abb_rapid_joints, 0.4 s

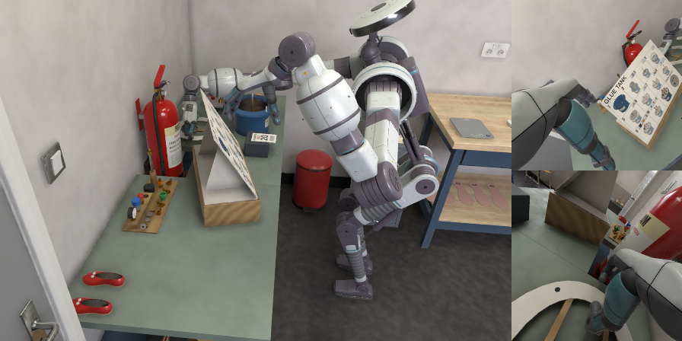R joints 102 4 -61 34 95 -80 -78, 911 63 26, -1 3 -100, -16 99 3, 28, tips 24 24 133, 25 92 135, 9 54 93. L joints 21 78 60 110 87 -105 11, 471 621 464, 1 0 -100, -100 0 -1, 119, tips 21 14 152, 30 -130 154, 6 -130 154. Torso joints 402. Base. Camera 214 1681 1006, 19 -81 -56, -97 -24 3
T_ROB_R: MoveAbsJ [101.5,4.1,-60.7,33.8,94.9,-79.5,-77.8], vmax, fine, tool0;
T_ROB_R: g_MoveTo 28.4;
T_ROB_R: Set_thumb [23.9,24.5,132.8];
T_ROB_R: Set_index [24.6,92.3,135.1];
T_ROB_R: Set_middle [8.9,54.3,92.8];
T_ROB_L: MoveAbsJ [21.1,78.4,60.3,110.5,87.1,-105.4,10.8], vmax, fine, tool0;
T_ROB_L: g_MoveTo 119.0;
T_ROB_L: Set_thumb [21.4,13.5,151.9];
T_ROB_L: Set_index [29.9,-129.6,153.6];
T_ROB_L: Set_middle [5.8,-130.1,154.5];
Set_torso [402.2];
Set_base [0.0,0.0,0.0];

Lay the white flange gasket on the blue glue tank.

T_ROB_R: MoveAbsJ [101.6,3.9,-63.1,32.5,97.0,-78.1,-79.5], vmax, fine, tool0;
T_ROB_R: g_MoveTo 28.7;
T_ROB_R: Set_thumb [23.7,24.4,132.8];
T_ROB_R: Set_index [24.7,92.3,135.1];
T_ROB_R: Set_middle [8.9,54.3,92.9];
Set_base [0.0,0.1,0.0];
